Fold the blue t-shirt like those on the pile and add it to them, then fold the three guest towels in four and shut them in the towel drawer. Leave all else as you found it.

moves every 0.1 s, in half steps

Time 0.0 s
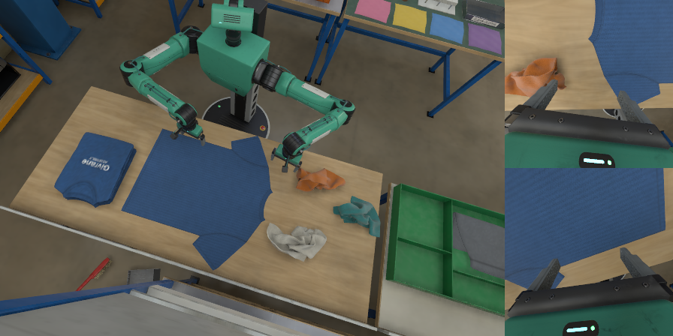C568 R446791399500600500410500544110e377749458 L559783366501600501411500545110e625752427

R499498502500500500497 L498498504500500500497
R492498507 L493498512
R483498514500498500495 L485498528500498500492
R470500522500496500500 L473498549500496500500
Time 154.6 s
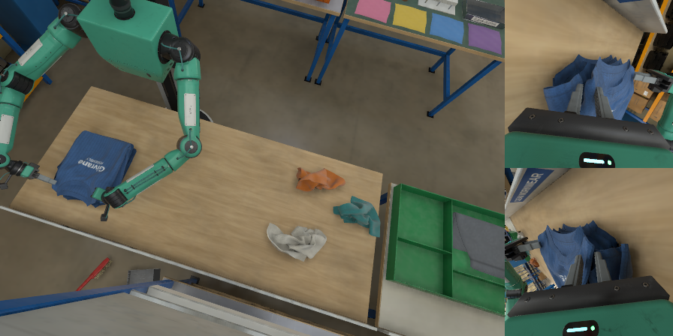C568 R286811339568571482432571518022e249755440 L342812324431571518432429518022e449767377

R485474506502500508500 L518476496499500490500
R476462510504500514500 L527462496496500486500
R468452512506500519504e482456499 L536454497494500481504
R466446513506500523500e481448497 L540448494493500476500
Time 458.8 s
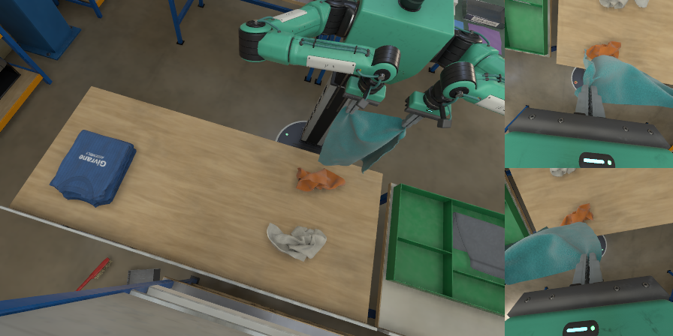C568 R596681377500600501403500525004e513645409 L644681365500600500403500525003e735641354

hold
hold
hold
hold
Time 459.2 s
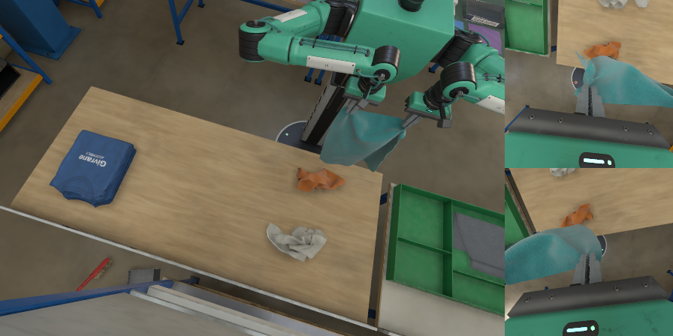C568 R596681377500600501403500525004e513645409 L644681365500600500403500525003e735641354

hold
hold
hold
hold
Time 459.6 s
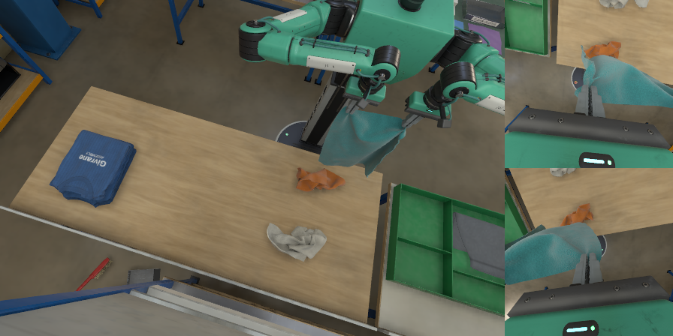C568 R596681377500600501403500525004e513645409 L644681365500600500403500525003e735641354

hold
hold
hold
hold
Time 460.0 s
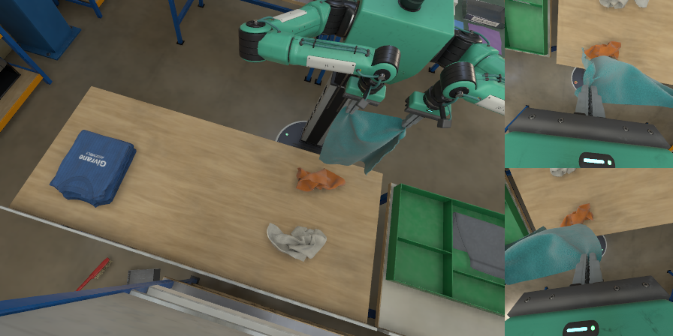C568 R596681377500600501403500525004e513645409 L644681365500600500403500525003e735641354

hold
hold
hold
hold
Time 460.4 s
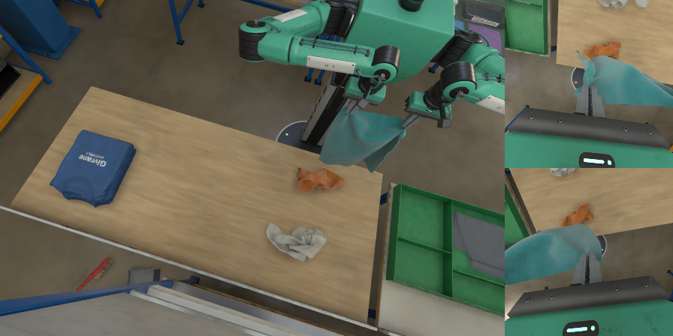C568 R596681377500600501403500525004e513645409 L644681365500600500403500525003e735641354

hold
hold
hold
hold
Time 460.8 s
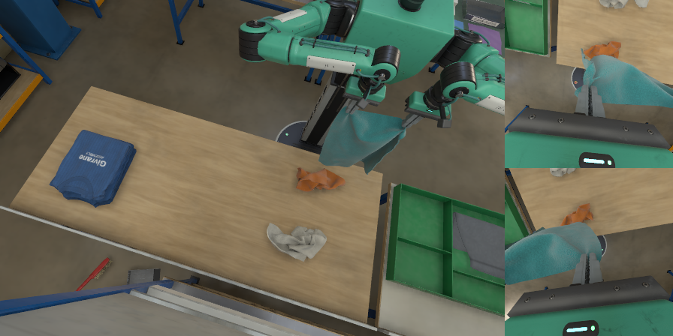C568 R596681377500600501403500525004e513645409 L644681365500600500403500525003e735641354

hold
hold
hold
hold
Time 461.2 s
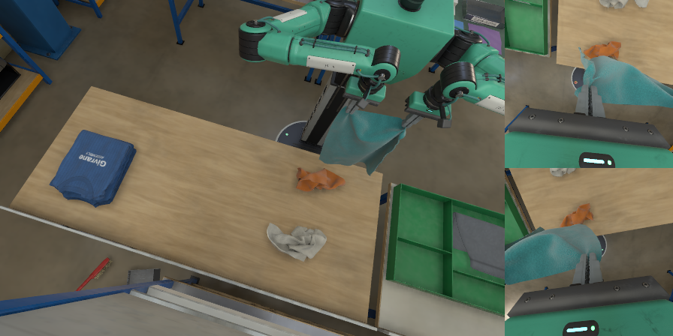C568 R596681377500600501403500525004e513645409 L644681365500600500403500525003e735641354

hold
hold
hold
hold
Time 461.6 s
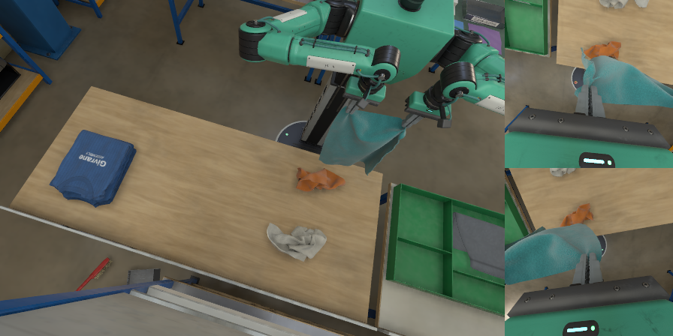C568 R596681377500600501403500525004e513645409 L644681365500600500403500525003e735641354

hold
hold
hold
hold
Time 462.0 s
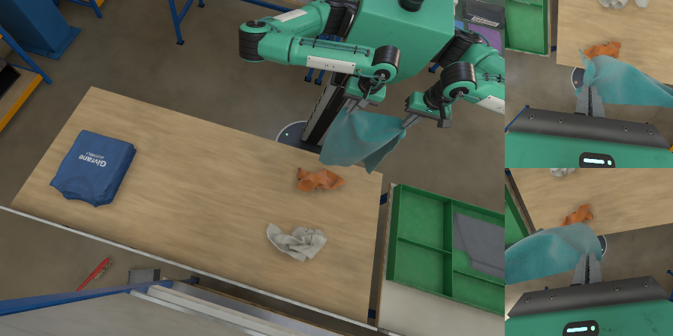C568 R596681377500600501403500525004e513645409 L644681365500600500403500525003e735641354

hold
hold
hold
hold
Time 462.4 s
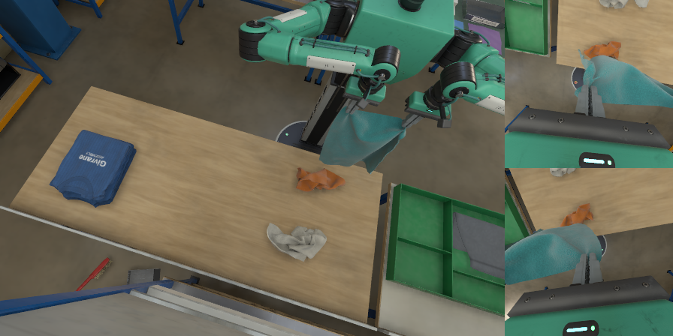C568 R596681377500600501403500525004e513645409 L644681365500600500403500525003e735641354

hold
hold
hold
hold
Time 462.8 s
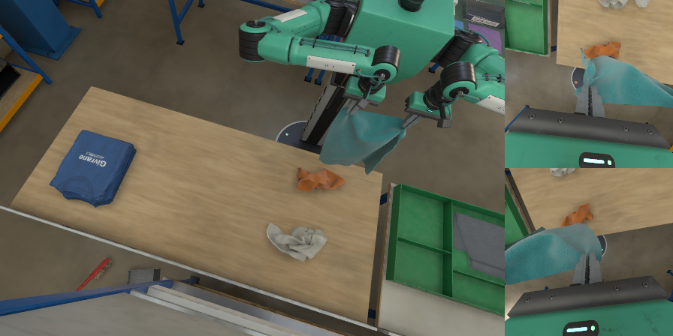C568 R596681377500600501403500525004e513645409 L644681365500600500403500525003e735641354

hold
hold
B500496500
B500490500
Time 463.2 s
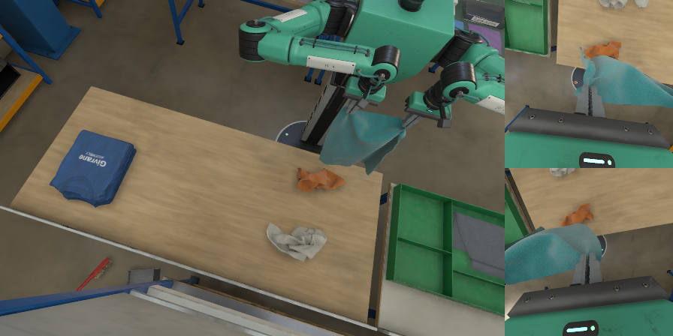C568 R596681377500600501403500525004e512645410 L644681365500600500403500525003e734641354

B500483500
B500477500
B500471500
B500466500
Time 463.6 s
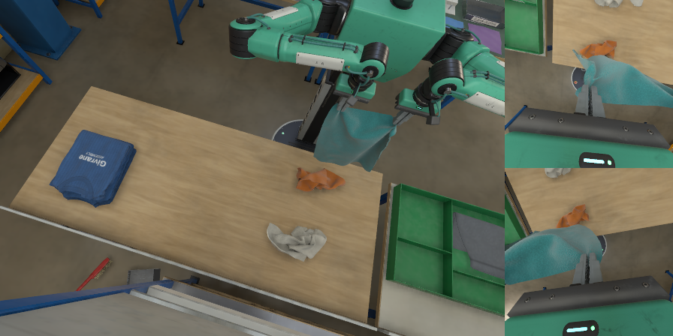C568 R589681379500600501403500525004e503645412 L636681367500600500403500525003e724640357

B500461500
B500456500
B500451500
B500447500
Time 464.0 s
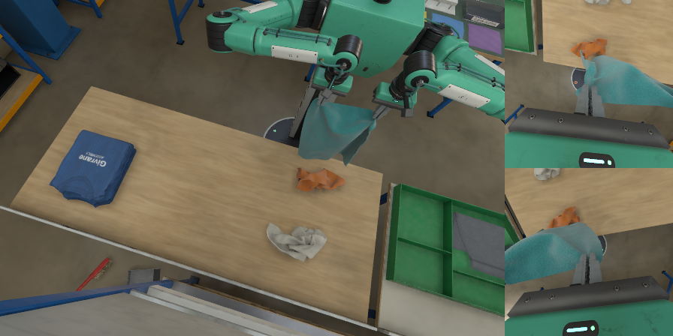C568 R569681384500600501403500525004e485645417 L616681372500600500403500525003e706641362

B500443500
B500438500
B500435500
B500432500
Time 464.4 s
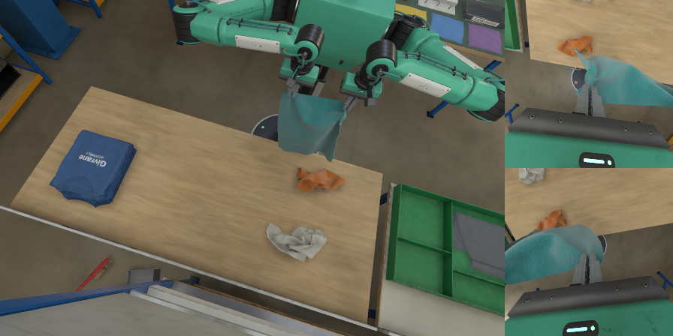C568 R543681391500600501403500525004e459645424 L590681379500600500403500525003e681641368

B500431500
B500430500
B500428500
B500426500
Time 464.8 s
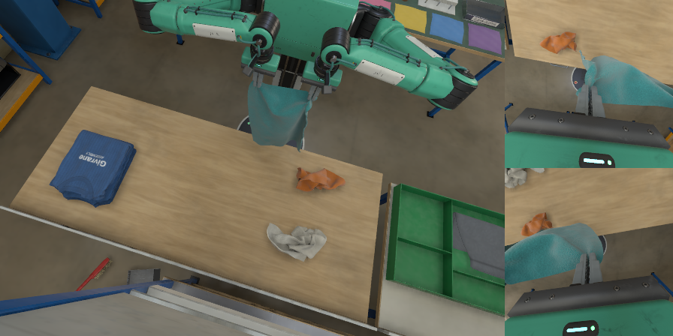C568 R513681398500600501403500525004e429645431 L560681387500600500403500525003e651641376

B500426500
B499427500
B499429500
B500429500
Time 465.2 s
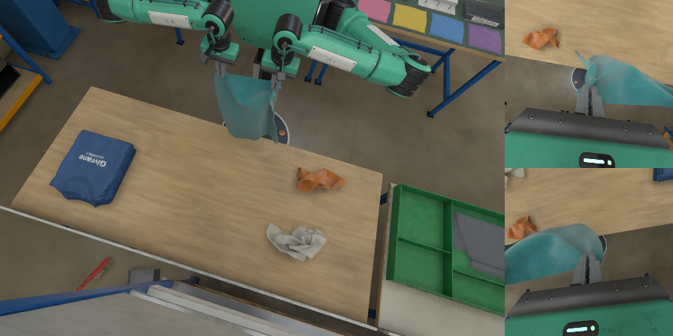C568 R485681406500600501403500525004e398645440 L532681394500600500403500525003e620641384

B500430500
B500434500
B500437500
B500439500
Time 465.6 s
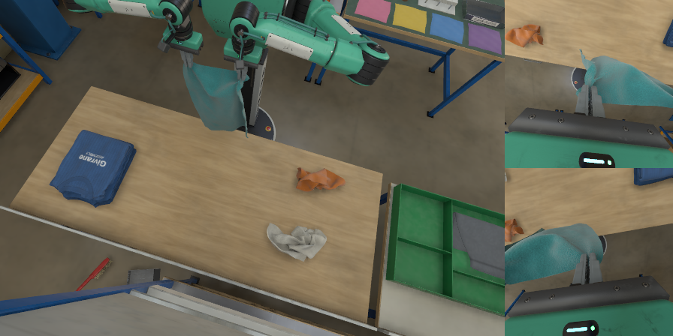C568 R453681414500600501403500525004e370645447 L500681403500600500403500525003e592641392

B500443500
B500447500
B500452500
B500457500
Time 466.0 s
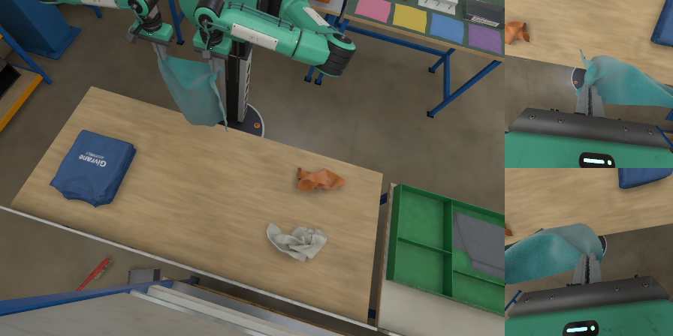C568 R430681420500600501403500525004e347645453 L477681409500600500403500525003e569641398

B500462500
B500467500
B500473500
B500479500
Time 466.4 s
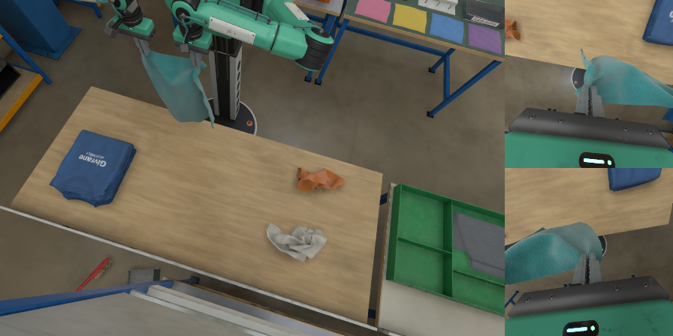C568 R416681424500600501403500525004e333645456 L463681412500600500403500525003e555641402

B500485500
B500491500
hold
hold
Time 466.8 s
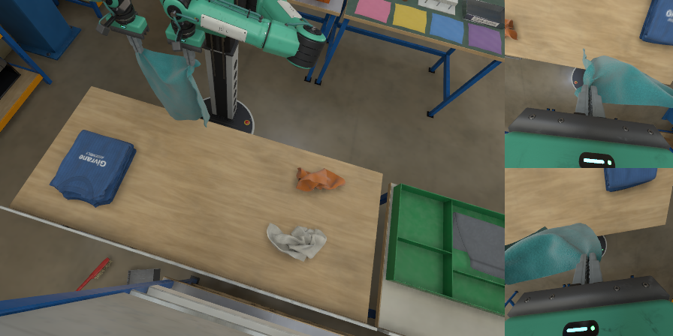C568 R411681425500600501403500525004e329645458 L459681414500600500403500525003e550641403

hold
hold
hold
hold
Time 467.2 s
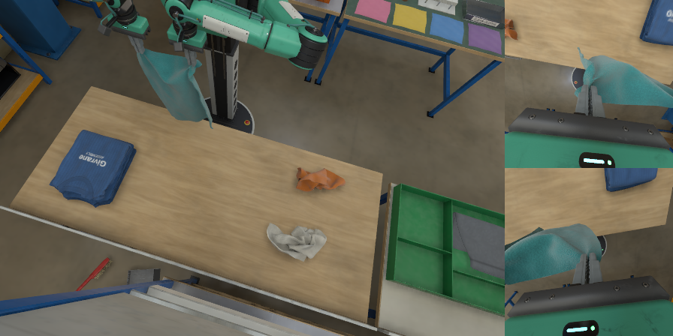C568 R412681425500600501403500525004e329645458 L460681413500600500403500525003e550641403

hold
hold
hold
hold
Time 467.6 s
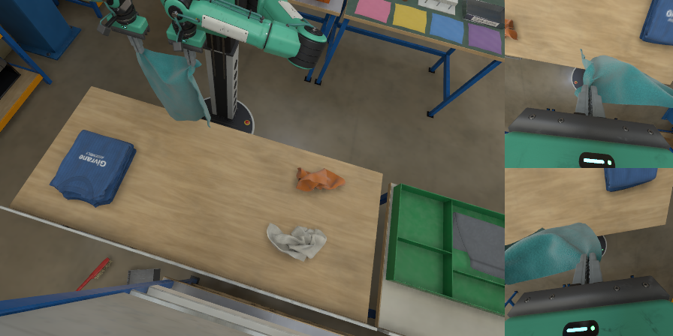C568 R412681425500600501403500525004e329645458 L460681413500600500403500525003e550641403

hold
hold
hold
hold
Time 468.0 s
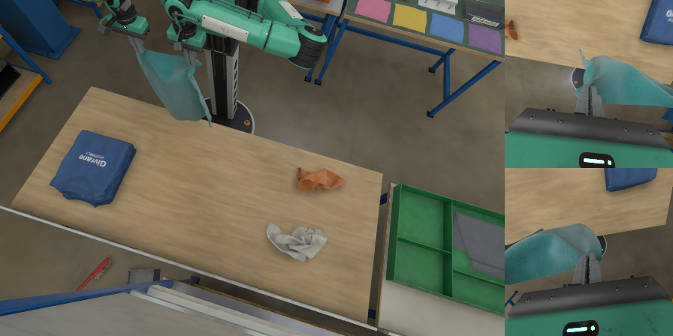C568 R412681425500600501403500525004e329645458 L460681413500600500403500525003e550641403

hold
hold
hold
hold
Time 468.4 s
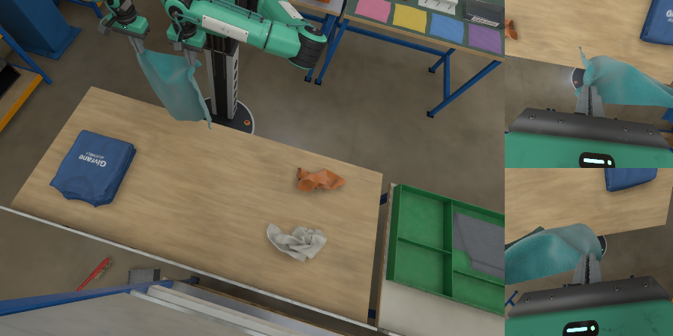C568 R412681425500600501403500525004e329645458 L460681413500600500403500525003e550641403

hold
hold
hold
hold
